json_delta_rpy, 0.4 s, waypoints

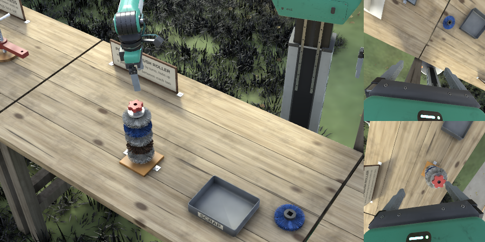R 526 -498 356, 0 9 -100, 95 30 3, 110. L 475 249 486, 0 0 -100, 0 -100 0, 110. Camera 1862 149 1518, -69 -26 -68, -32 95 -3

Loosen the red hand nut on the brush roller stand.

{"right": {"position": {"x": 54.8, "y": 6.0, "z": -25.5}, "rotation": {"roll": -5.1, "pitch": 0.0, "yaw": -17.6}}, "left": {"position": {"x": -0.4, "y": 0.2, "z": -0.3}, "rotation": {"roll": -0.1, "pitch": 0.0, "yaw": 0.0}}}
